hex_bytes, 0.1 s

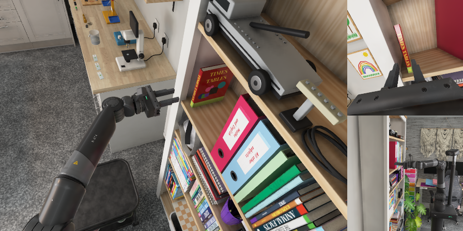R 74 619 574, 92 -1 39, 39 1 -92, 34. Camera 2067, 9 79 61, 99 -12 0

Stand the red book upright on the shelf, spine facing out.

done
